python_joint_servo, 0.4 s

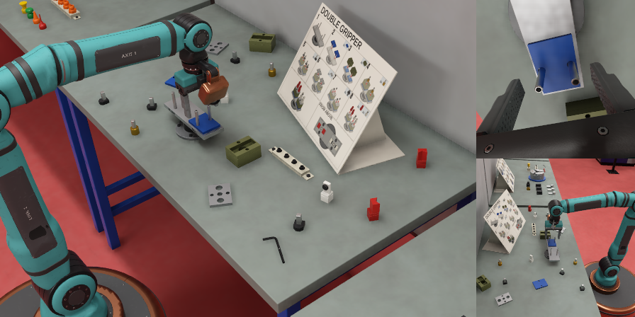R joints -3 -10 109 0 81 93, 557 26 107, 0 0 -100, 100 0 0, 76. Base. Camera -164 -1333 1119, 41 67 -62, 82 -57 -8
arm.servo_j([-0.052, -0.167, 1.896, 0.000, 1.408, 1.626])
arm.gripper.move(0.076)
base.move(0.000, 0.000, 0.000)

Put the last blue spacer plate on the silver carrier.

arm.servo_j([-0.173, -0.121, 1.800, 0.000, 1.459, 1.426])
